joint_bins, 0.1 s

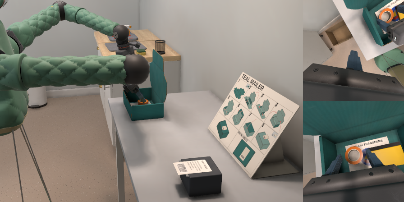R joints 92 13 -105 107 -128 80 -79, 737 157 51, 57 1 -82, 1 -100 0, 72. L joints 118 62 -119 120 89 -74 12, 696 333 162, 17 1 -98, -68 -72 -13, 0. Torso joints 593. Base. Camera 410 -1562 700, 20 91 -36, 98 -22 0

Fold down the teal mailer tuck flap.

133 129 132 131 134 131 127 167 128 128 128 128 128 128 128 0 128 128 128 128
